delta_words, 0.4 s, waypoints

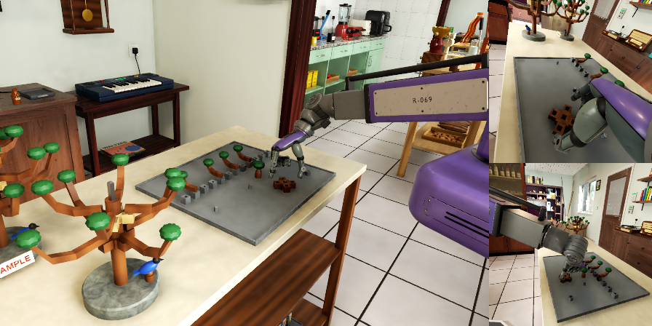R 147 480 978, 5 93 -36, -99 0 -15, 46, tips 15 3 122, 15 92 122, 7 36 87, -9 31 78, -18 32 70. Base. Camera 531, 2 42 91, 100 -5 0

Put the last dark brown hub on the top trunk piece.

R down 23 away 1 close 1t500500500i500500500m500499499r500500500l500500500 B500500500
